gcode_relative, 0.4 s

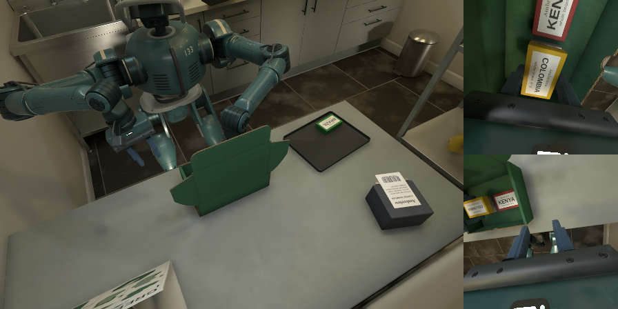R 454 -205 982, 17 17 -97, -2 -98 -18, 41. L 525 36 860, 0 0 -100, -100 2 0, 55. Base. Camera 999 -190 1542, -59 26 -76, 46 89 -5

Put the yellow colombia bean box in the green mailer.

T2 G91 G1 X0.6 Y0.2 Z-8.3 A0.0 B0.0 C0.0 S52.8
